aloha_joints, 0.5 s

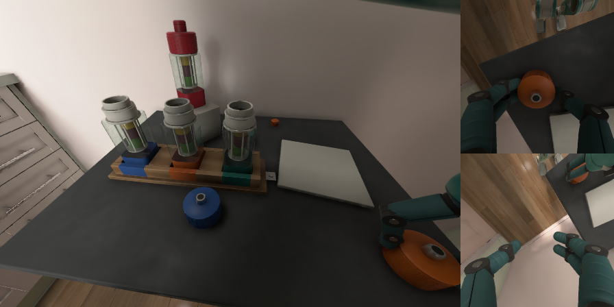R joints 79 92 -62 108 103 -89 -34, 415 -373 230, 2 3 -100, 35 94 4, 51, tips 0 -35 145, 12 34 147, -12 34 146. L joints 90 1 -82 78 78 -82 -4, 329 -170 31, 1 0 -100, 16 99 0, 48, tips 0 32 145, 12 -32 147, -12 -32 146. Torso joints 480. Base. Head 20 40. Camera 188 29 244, 72 26 -64, 34 -94 0
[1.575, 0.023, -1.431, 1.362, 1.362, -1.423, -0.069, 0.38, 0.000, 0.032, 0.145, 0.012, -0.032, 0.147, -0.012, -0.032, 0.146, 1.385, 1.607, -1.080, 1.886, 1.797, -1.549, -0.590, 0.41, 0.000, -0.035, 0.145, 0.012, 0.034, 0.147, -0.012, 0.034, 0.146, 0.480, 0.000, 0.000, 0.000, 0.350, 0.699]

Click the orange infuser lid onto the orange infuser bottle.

[1.612, 0.174, -1.354, 1.592, 1.418, -1.507, 0.002, 0.26, 0.000, 0.005, 0.135, 0.012, -0.008, 0.141, -0.012, -0.009, 0.140, 1.386, 1.606, -1.080, 1.886, 1.797, -1.550, -0.589, 0.41, 0.000, -0.035, 0.145, 0.012, 0.034, 0.147, -0.012, 0.034, 0.147, 0.480, 0.000, 0.000, 0.000, 0.350, 0.699]
